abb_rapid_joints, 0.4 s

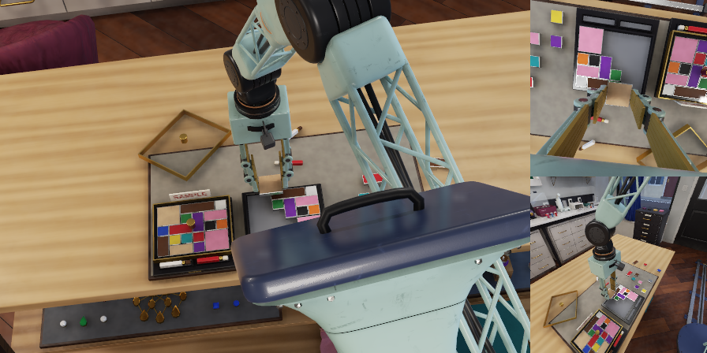R joints -23 48 98 1 36 23, 758 317 879, -5 -1 -100, 0 100 -1, 51. Torso joints 155. Base. Camera -291 300 2301, 60 1 -80, -9 -99 -8
MoveAbsJ [-23.3,48.1,98.4,0.8,36.2,22.7], vmax, fine, tool0;
g_MoveTo 50.6;
Set_torso [155.0];
Set_base [0.0,0.0,0.0];

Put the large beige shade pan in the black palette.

MoveAbsJ [-26.1,47.1,103.0,0.3,29.8,26.2], vmax, fine, tool0;
g_MoveTo 47.0;
Set_base [0.0,-0.2,0.0];
